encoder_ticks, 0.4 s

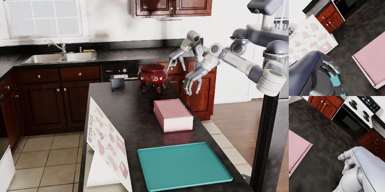R joints 32 58 -37 109 33 -114 27, 500 -201 255, 0 -1 -100, 100 0 0, 71, tips 16 -12 123, 15 103 125, 6 43 74, -10 40 66, -21 39 60. L joints 53 91 -72 109 67 -85 54, 498 199 251, -2 -1 -100, -100 0 2, 26, tips 15 -26 125, 21 -67 126, 4 -67 125, -12 -68 122, -27 -70 109. Torso joints 676. Base. Camera 883 1463 750, -10 -92 -37, -99 11 -2
2415,2711,1630,3291,2428,748,2354,71,16,-12,123,15,103,125,6,43,74,-10,40,66,-21,39,60,2650,3079,1223,3284,2810,1075,2662,26,15,-26,125,21,-67,126,4,-67,125,-12,-68,122,-27,-70,109,676,0,0,2048

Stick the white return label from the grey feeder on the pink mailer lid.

2415,2710,1631,3290,2428,748,2354,71,16,-12,123,15,106,123,6,43,74,-10,40,67,-21,39,60,2649,3080,1223,3285,2809,1074,2661,26,15,-26,125,21,-67,126,4,-67,125,-12,-68,122,-27,-70,109,676,23,-82,2034
